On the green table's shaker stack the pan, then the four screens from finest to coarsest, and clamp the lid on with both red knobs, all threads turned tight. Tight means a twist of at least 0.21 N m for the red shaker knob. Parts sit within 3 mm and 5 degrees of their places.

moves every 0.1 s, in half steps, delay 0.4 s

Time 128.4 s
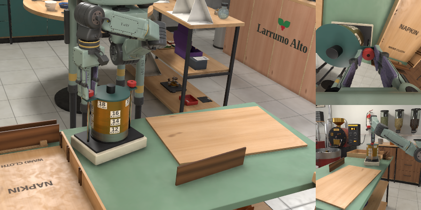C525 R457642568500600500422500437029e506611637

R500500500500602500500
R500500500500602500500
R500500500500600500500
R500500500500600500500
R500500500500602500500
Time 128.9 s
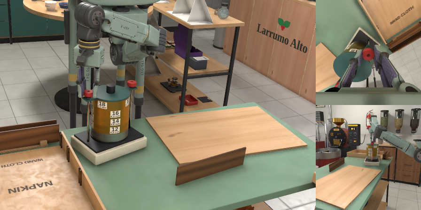C525 R457642568500600500402500519029e506616635

R500500500500602500500
R500500500500604500500
R500500500500602500500
R500500500499602499500
R500500500499604499500
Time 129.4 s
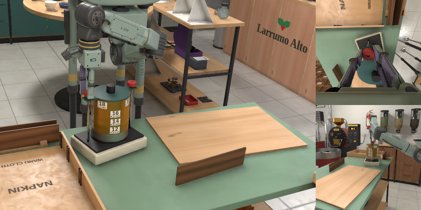C525 R457642568500600500468500595029e506619634

R500500500500602500500e500500500
R500500500500600500500
R500500500500600500500
R500500500500600500500e501498501
R500500500500602500500
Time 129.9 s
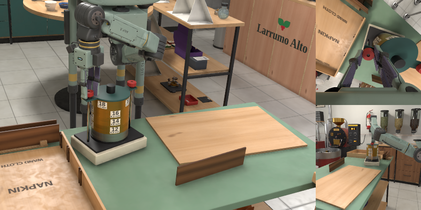C525 R457642568500600500561500579029e506621633

R500500500500598500500
R500500500500580500500e501498501
R500500500500554500500
R500500500500530500500
hold
